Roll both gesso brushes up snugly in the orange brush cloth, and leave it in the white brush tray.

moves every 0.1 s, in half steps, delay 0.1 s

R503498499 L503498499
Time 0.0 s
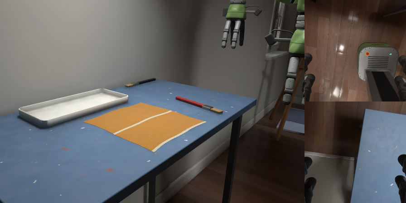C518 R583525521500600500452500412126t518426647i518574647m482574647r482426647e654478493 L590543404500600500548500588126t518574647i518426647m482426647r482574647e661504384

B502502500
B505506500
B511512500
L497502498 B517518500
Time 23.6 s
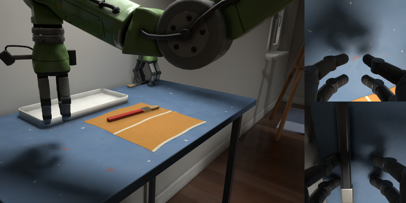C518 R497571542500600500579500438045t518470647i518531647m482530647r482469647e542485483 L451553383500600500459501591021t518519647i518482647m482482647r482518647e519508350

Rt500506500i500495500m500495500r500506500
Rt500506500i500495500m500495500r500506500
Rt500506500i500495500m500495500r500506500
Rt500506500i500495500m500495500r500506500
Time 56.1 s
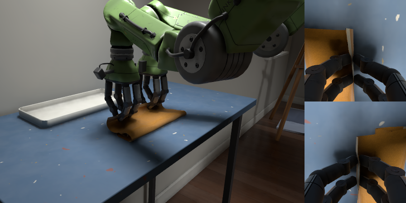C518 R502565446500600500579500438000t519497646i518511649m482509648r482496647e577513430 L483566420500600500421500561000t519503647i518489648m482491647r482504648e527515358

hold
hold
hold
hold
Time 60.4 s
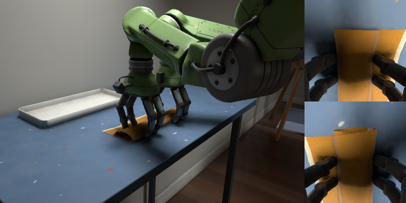C518 R515571436500600500579500438050t519467646i518533646m482535647r482464646e591515427 L495571411500600500421500561051t519532647i518466647m482465647r482535646e536519346

Rt500505500i500495500m500495500 L500502500t500495500i500505500m500505500r500495500
Ri500495500m500495500r500505500 L499502502t500495500i500505500m500505500r500495500
Rt500505500i500495500m500495500 Lt500495500i500505500m500505500
Rt500505500i500495500m500495500r500504500 Lt500495500i500505500m500505500r500496500
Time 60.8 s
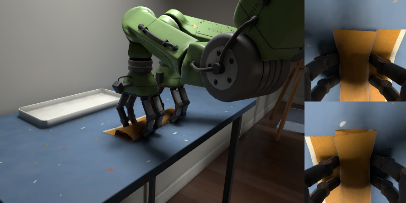C518 R515571436500600500579500438041t519472647i518529647m482531647r482468646e590515427 L495571411500600500421500561041t519527647i518469647m482469647r482529646e535519347

Ri500495500m500495500r500504500 L501502498t500494500i500505500m500505500r500496500
Rt500501500m500495500r500504501 Lt500499500i500506500m500506500r500496501
Ri500494500m500494500r500504501 Lr500496500
Rr500505500 Lr500495500
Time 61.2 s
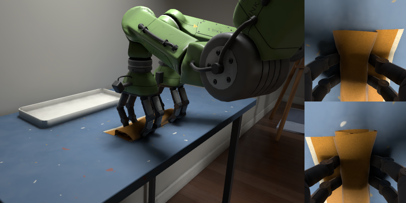C518 R514571436500600500579500438040t519472647i518528647m482528647r482471646e590515427 L495571411500600500421500562039t519526648i518470647m482470647r482526647e535519347

Ri500494499m500493499 Li500507499m500507499r500494499
R502502501t500501499i500493499m500493499r500502499 L501502498r500498499
R502494501i500498499 L501494498i500507499
R500482500t500505499i500494498m500494498r500506499 L501482498m500502499
R500464500t500511498i500487496m500486496r500515497 L498466499i500507499r500499499
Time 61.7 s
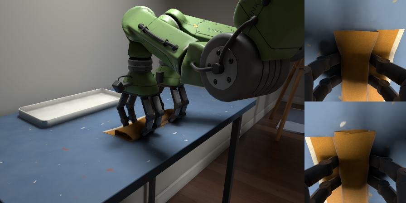C518 R515571436500600500579500438040t519471647i518526647m482526648r482470647e590515427 L495571411500600500421500561039t519527648i518472647m482471647r482527647e535519347

R499454502t500516496i500480494m500479493r500522494 L497454501i500507499r500499500
R496452503t500514495i500481493m500480492r500521493 L496452503i500506499
R495458504t500511497i500485495m500485495r500515495 L495458504i500505500
R495468504t500508498i500490497m500491497r500510497 L495466504i500505500
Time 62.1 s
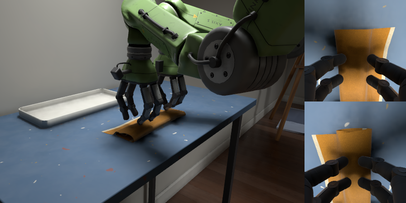C518 R514562437500600500579500438008t519485643i518509642m482508642r482489642e589513427 L494562412500600500421500561030t519525647i518479647m482473646r482527647e535516348

R496478503t500495505i500508507m500508507r500493506 L498478503i500504500
Rt500496505i500508507m500506506r500495506 L500490500i500505500
Rt500498503i500505505m500504504r500497504 Li500505500
Rt500503500i500498501m500498501r500502501 Li500505500
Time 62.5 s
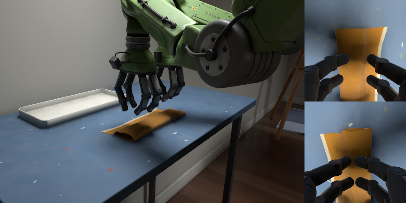C518 R513558437500600500579499438003t519487645i518506643m482507644r482490644e587511428 L493558412500600500421500561026t519525647i518483646m482473646r482527647e534514349

Rt500505500i500496500m500496500r500505500 Li500505500
Rt500505500i500496500m500496500r500505500 Li500505500
Rt500504500i500496500m500496500r500505500 Li500505500
Rt500505500r500505500 Li500505500
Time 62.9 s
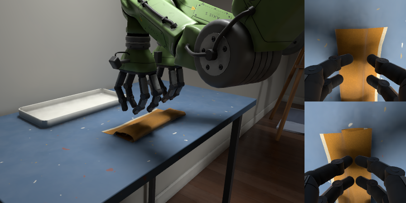C518 R513558437501600500579499438001t519490647i518507646m482507646r482491647e587511428 L493558412500600500421500561019t519525647i518490647m482473646r482527647e534514349

Rt500505500i500498500 Lt500498500i500503500r500499500
Rt500504498i500494497m500494497r500507497 Lt500493498i500507497m500508498r500491498
Rt500504498i500493497m500492497r500507497 Lt500496500i500503500m500502500r500497500
Rt500504498r500507497 Lt500495500m500504500r500495500
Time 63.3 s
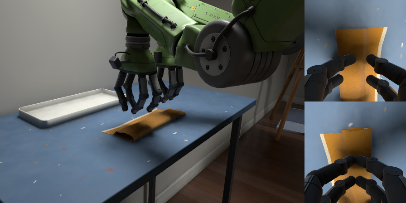C518 R513558437501600500579499438000t519493647i518506647m482507647r482493647e587511428 L493558412500600500421500561012t519523647i518494646m482474646r482525647e534514349

Lt500496500i500499501m500503501r500496500
Lt500495500r500495500
Rt500504498 Lt500495500m500504500r500495500
Rm500494497 Lt500495500m500505500r500496500
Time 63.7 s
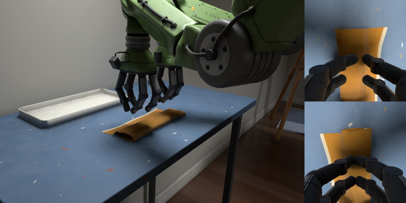C518 R513558437501600500579499438000t519493647i518505647m482506647r482494647e587511428 L493558412500600500421500561005t519517646i518496646m482479646r482519646e534514349

Rt500503498r500506497 Lt500495500r500496500
Ri500494498 Lt500495500m500504500r500495500
Lt500495500m500505500
Lt500495500r500495500
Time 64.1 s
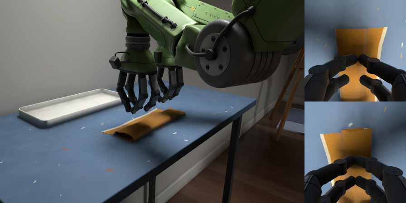C518 R513558437501600500579499438000t519493646i518505647m482506647r482494647e587511428 L493558412500600500421500561000t519512647i518496646m482483646r482515646e534514349

Rt500503499i500496498m500495498r500505498 Lt500504500i500491500m500502500r500501500
Rt500494501i500506500m500505500r500495500 Lt500511500i500486500m500495500r500507500
Rt500479501i500525501m500524501r500476501 Lt500516500i500482500m500488500r500514500
Rt500468501i500535501m500533501r500465500 Lt500518500i500480500m500483500r500517500
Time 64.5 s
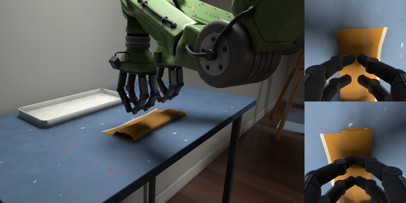C518 R513558437501600500579499438000t519492647i518505647m482506647r482493647e587511428 L493558412500600500421500561007t519513647i518489646m482486646r482513646e534514349

Rt500473500i500533500m500533500r500468500 Lt500518500i500480500m500481500r500519500
Rt500483499i500520499 Lt500518500i500480500m500481500r500519500
Rm500510499r500492499 Lm500486500r500514500
Rm500503499
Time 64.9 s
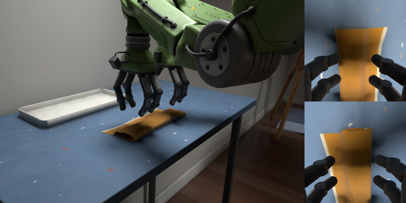C518 R513558437501600500579499438064t519460647i518540647m482540647r482460647e587511428 L493558412500600500421500561052t519535647i518467647m482466647r482533647e534514349

hold
Ri500500499m500499500r500501500
R503502499i500499500 L503502499
R505516496500498500500 L506516494500498500500
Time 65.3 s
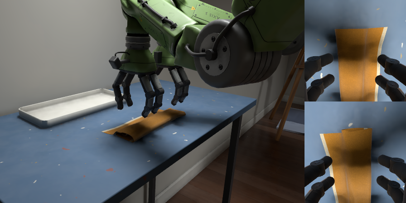C518 R513558437501600500579499438069t519458647i518542647m482543647r482457647e587511428 L493558412500600500421500561067t519541647i518459647m482458647r482541647e534514349

R505534491502496501500 L508534491
R505546491 L509546489500498500500
R504548493 L506548490502498501500
R503544495499498502500 L504546493
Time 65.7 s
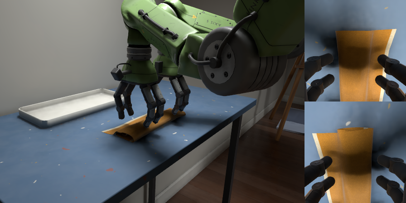C518 R514565436501600500580500440068t519458647i518542647m482542647r482458647e589513428 L494565411500600500420500560067t519541647i518459647m482458647r482542647e535517347

R503536499 L502536497
R502520501 L503520499
hold
Rr500499500 L503502499
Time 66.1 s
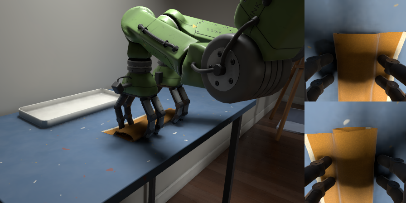C518 R514571436500600500580500440068t519458647i518542647m482542647r482459647e590515427 L495571410500600500420500560067t519541647i518458647m482458646r482541647e536519346

Lr500501500
Rt500503500i500497500m500497500r500503500 Lt500497499i500503500m500503500r500497500
Rt500505500i500495500m500495500r500505500 Lt500495499i500505500m500505500r500495500
L500502500
Rt500505500i500495500m500495500r500505500 Lt500495500i500505500m500505500r500495500
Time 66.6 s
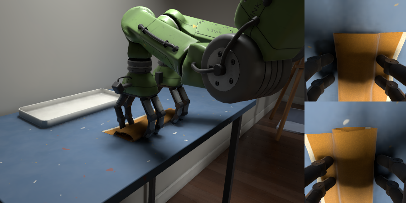C518 R514571436500600500580500440063t519461647i518540647m482540647r482461647e590515427 L495571410500600500420500560062t519538646i518460646m482460646r482539646e536519346

Rt500505500i500495500m500495500r500505500 Lt500496500i500505500m500505500r500495500
R500502500t500505500i500495500m500495500r500505500 Lt500496500i500505500m500505500r500495500
Rt500505500i500495500m500495500r500505500 Lt500496500i500505500m500505500r500495500
Rt500506500i500495500m500495500r500505500 Lt500496500i500505500m500505500r500495500
